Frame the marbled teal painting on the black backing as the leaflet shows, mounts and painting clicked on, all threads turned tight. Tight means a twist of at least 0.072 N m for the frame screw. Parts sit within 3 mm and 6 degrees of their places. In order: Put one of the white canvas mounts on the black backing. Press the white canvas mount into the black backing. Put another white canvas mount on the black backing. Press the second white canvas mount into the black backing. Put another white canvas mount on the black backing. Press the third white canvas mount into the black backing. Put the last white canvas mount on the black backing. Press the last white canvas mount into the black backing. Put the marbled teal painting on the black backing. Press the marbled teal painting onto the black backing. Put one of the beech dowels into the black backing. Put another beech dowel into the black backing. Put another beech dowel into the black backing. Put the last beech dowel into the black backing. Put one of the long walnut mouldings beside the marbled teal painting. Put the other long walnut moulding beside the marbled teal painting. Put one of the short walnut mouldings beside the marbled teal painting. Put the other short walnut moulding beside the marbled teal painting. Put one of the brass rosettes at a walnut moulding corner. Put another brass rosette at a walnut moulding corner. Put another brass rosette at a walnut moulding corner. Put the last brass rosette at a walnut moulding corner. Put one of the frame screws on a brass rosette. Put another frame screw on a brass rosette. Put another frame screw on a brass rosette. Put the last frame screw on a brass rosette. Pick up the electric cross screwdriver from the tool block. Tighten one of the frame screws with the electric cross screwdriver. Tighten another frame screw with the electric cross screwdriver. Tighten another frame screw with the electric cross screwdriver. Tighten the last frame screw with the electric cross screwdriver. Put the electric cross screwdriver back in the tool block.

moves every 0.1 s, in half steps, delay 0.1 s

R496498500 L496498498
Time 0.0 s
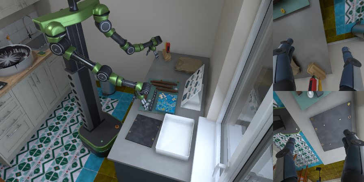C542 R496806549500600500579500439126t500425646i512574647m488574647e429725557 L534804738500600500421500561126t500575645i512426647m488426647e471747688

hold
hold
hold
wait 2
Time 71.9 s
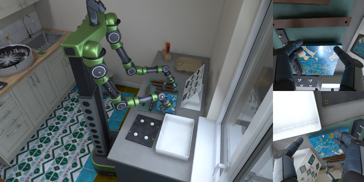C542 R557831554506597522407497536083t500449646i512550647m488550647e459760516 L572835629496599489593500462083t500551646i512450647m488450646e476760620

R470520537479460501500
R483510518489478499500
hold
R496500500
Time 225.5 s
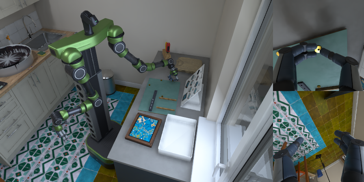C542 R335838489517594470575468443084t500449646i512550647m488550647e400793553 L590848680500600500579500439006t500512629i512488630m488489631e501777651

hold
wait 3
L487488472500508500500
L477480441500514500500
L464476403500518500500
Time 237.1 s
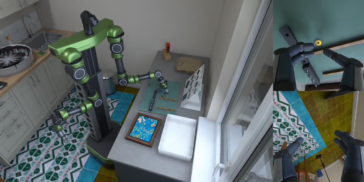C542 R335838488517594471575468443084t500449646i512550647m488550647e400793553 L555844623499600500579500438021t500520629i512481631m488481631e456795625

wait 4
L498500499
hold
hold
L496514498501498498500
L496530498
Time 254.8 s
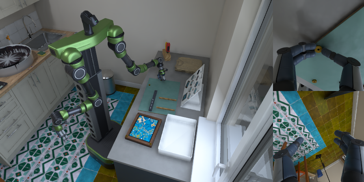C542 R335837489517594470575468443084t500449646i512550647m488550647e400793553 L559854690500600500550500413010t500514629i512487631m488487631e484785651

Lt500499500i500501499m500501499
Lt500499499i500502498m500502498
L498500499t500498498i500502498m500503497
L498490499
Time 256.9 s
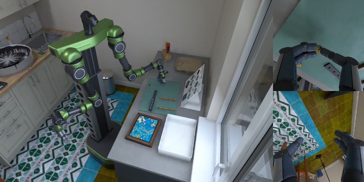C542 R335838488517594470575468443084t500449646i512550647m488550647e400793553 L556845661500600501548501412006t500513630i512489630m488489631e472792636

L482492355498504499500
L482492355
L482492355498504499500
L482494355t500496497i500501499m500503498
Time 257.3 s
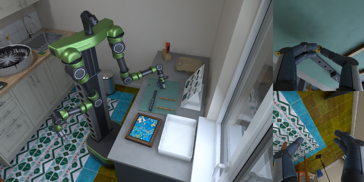C542 R335838488517594470575468443084t500449646i512550647m488550647e400793553 L553844638500600501546501411006t500513630i512489630m488489631e463795628

L482492355498504499500
L482492355
L482492355498504499500
L484492355498504499500
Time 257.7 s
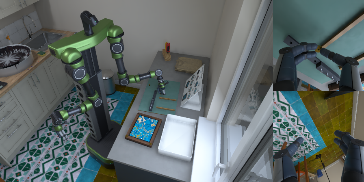C542 R334838488517594471575468443084t500449646i512550647m488550647e400793553 L551843619500600501544501410006t500512629i512489630m488488631e458795626

L484492355
L484490355498504499500
L484490355
L484490355498504499500
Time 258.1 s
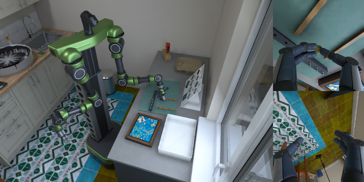C542 R334838488517594471575468443084t500449646i512550647m488550647e400793553 L549842596500600501543501410007t500512629i512489630m488488631e456795624

L482492355
L482492355497504501500
L482492355
L484492355498504499500
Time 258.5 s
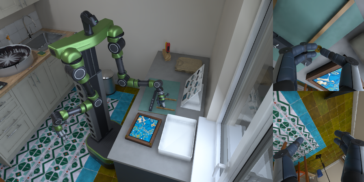C542 R334838488517594471575468443084t500449646i512550647m488550647e400793553 L546841573500600501541501409007t500512629i512489630m488488631e459795622

L483492357498504499500
L483494362
L485496378498504499500
L488500399
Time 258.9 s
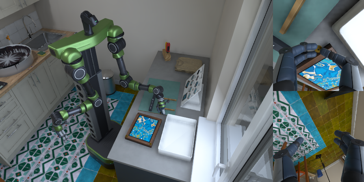C542 R335838488517594471575468443084t500449646i512550647m488550647e400793553 L544840549500600501539500408006t500512629i512489630m488488631e466794614

L490500436
L494498466
hold
hold
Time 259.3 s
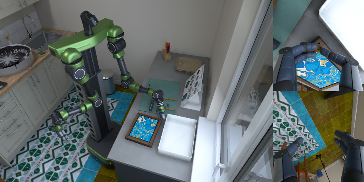C542 R334838488518594471575468443084t500449646i512550647m488550647e400793553 L543840540500600500538500408006t500512629i512489630m488488631e469793610

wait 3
L499500502
L501500503
hold
hold
L499498502
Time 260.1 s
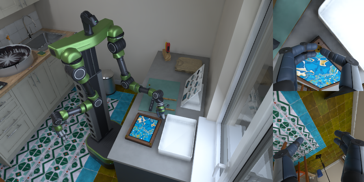C542 R334838488518594471575468443084t500449646i512550647m488550647e400793553 L543840540501600500538500408007t500512629i512489630m488488631e469793610

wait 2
L499522502
L501542503501500503500
L501546503
L501536503
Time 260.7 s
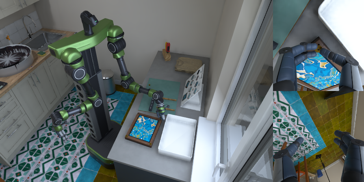C542 R334838488518594471575468443084t500449646i512550647m488550647e400793553 L543845541500600500538501408007t500512629i512489630m488488631e469793610

L499520502
hold
hold
Lt500497499i500502500m500504497
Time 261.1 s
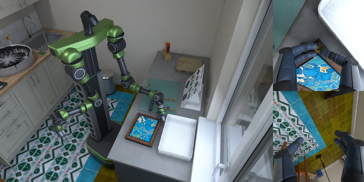C542 R334838488518594471575468443084t500449646i512550647m488550647e400793553 L543847541499600500538501408007t500512629i512489630m488488631e469793610

hold
hold
Lt500498499i500501499m500502499
Lt500500499i500500499m500499501
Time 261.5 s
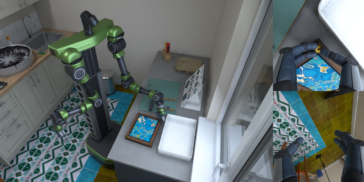C542 R334838488518594471575468443084t500449646i512550647m488550647e400793553 L543847541499600500538501408006t500513629i512489631m488489630e469793610

Lt500501500i500498500m500498501
Lt500503500i500497500m500496501
Lt500506500i500494500m500493500
hold
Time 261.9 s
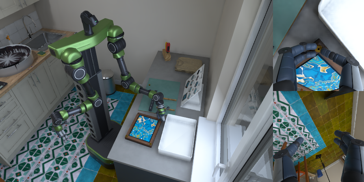C542 R334838488518594471575468443084t500449646i512550647m488550647e400793553 L543847541499600500538501408012t500515629i512486631m488486631e469793610

Lt500504500i500496500
hold
L500494500
L500484500
L500472500
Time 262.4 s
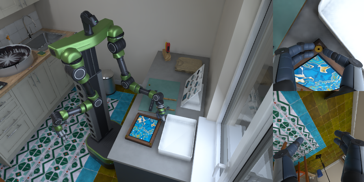C542 R334838488518594471575468443084t500449646i512550647m488550647e400793553 L543847541499600500538501408020t500519629i512482631m488482631e469793610

L499462502
L497464501
L499474502
hold
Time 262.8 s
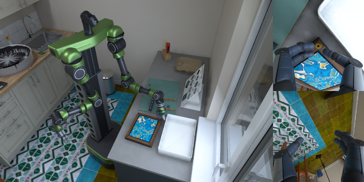C542 R334838488518594471575468443084t500449646i512550647m488550647e400793553 L543842540500600500538501408020t500519629i512482631m488482631e469792610

L499494502
hold
hold
L494494531500496500500t500501501i500499500
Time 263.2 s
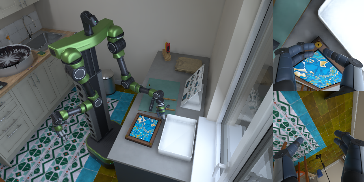C542 R334838488518594471575468443084t500449646i512550647m488550647e400793553 L543841541499600500538501408020t500519629i512482631m488482631e469792610

L488492563500492500500
L483492602500488500500t500501500
L478492627498488499500
L477494642500488500500
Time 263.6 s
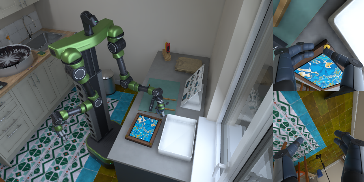C542 R334838488518594471575468443084t500449646i512550647m488550647e400793553 L541840553499600500543500410021t500520630i512481631m488482631e463794617

L477496648500490500500
L476498650502490501500
L476498650500490500500
L474498649500488500500
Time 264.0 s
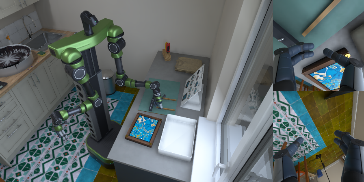C542 R334838488518594471575468443084t500449646i512550647m488550647e400793553 L538840576499600499548500412021t500520629i512481631m488482631e451795625

L474500649503488499500
L474500649503488499500
L474502649503488499500
L477502648502488501500
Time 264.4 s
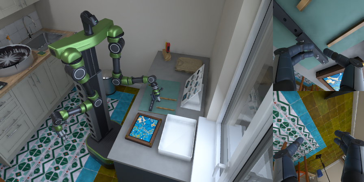C542 R334838488518594471575468443084t500449646i512550647m488550647e400793553 L535840596500600499553499415021t500520629i512481631m488482631e443795626

L477504648502488501500
L477506648502488501500
L476506650502488501500
L476506650502488501500
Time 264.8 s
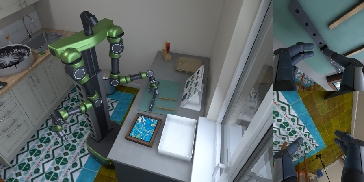C542 R334838488518594471575468443084t500449646i512550647m488550647e400793553 L531840619500600499558499419021t500520629i512481631m488482631e437794623

L476506650502488501500
L478508651502488501500
L478508651502488501500
L478510651502488501500
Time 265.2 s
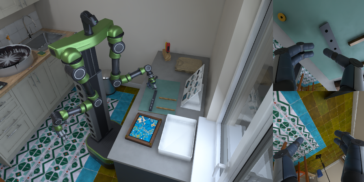C542 R334838488518594471575468443084t500449646i512550647m488550647e400793553 L527841645500600499564499423021t500520629i512481631m488482631e441795619

L478510645503488499500
L480514628503488499500
L484516605502490501500
L489512570502492501500
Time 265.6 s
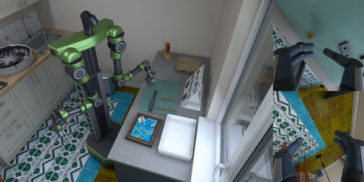C542 R334838489518594470575468443084t500449646i512550647m488550647e400793553 L525843665501600499569499427021t500520629i512481631m488482631e448795622

hold
hold
hold
hold
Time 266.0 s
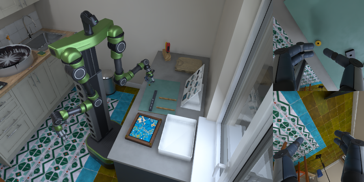C542 R334838489518594470575468443084t500449646i512550647m488550647e400793553 L524844670500600499570499429021t500520629i512481631m488482631e450795624

L497514501502500501500
L497530501
L497542501
L497546501
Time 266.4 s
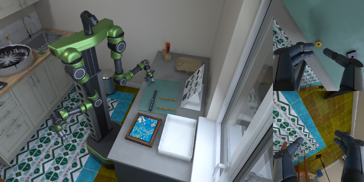C542 R334838489518594470575468443084t500449646i512550647m488550647e400793553 L524848670500600500570500429021t500520629i512481631m488482631e449795623

L498540499
L498532499
L498520499
hold
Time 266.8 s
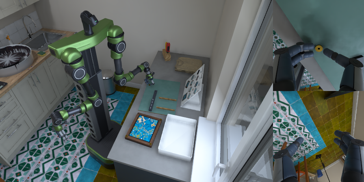C542 R334838489518594470575468443084t500449646i512550647m488550647e400793553 L524853670500600500570500429021t500520629i512481631m488482631e449795623

hold
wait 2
Lt500495500i500505500m500505500
hold
Lt500495500i500505500m500505500
